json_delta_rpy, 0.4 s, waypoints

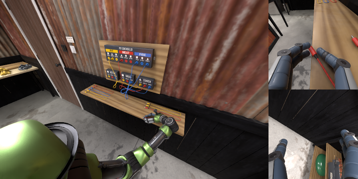R 383 -245 737, 85 -24 -47, 23 -63 74, 126, tips 0 -75 146, 12 74 147, -12 74 147. L 602 184 875, -4 89 -46, 99 -2 -12, 15, tips 0 17 145, 12 -15 147, -12 -15 147. Base. Head 27 34. Camera 110 40 1515, 73 38 -57, 46 -89 0

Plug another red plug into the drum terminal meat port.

{"right": {"position": {"x": 0.2, "y": -0.1, "z": -0.1}, "thumb": {"thumb_x": 0.0, "thumb_y": 0.1, "thumb_z": 0.0}, "index": {"index_x": 0.0, "index_y": -0.1, "index_z": 0.0}, "middle": {"middle_x": 0.0, "middle_y": -0.1, "middle_z": 0.0}}, "left": {"position": {"x": -0.2, "y": 0.1, "z": -0.5}, "rotation": {"roll": 0.0, "pitch": 0.1, "yaw": 0.0}, "grip": 0.02, "thumb": {"thumb_x": 0.0, "thumb_y": -5.0, "thumb_z": 0.0}, "index": {"index_x": 0.0, "index_y": 6.0, "index_z": 0.0}, "middle": {"middle_x": 0.0, "middle_y": 6.0, "middle_z": 0.0}}}
